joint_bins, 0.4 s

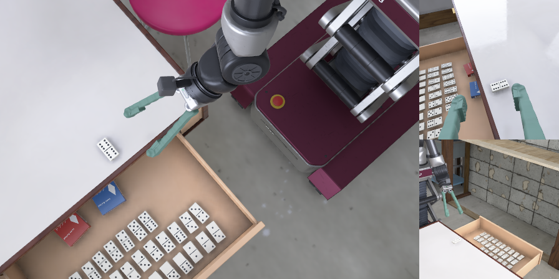R joints 28 50 19 118 15 -37 149, 651 -150 862, 71 -19 -68, -18 -98 9, 68. Torso joints 211. Camera 667 59 1674, -12 -14 -98, -76 65 0

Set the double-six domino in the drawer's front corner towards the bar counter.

168 174 153 79 60 155 127 181 128
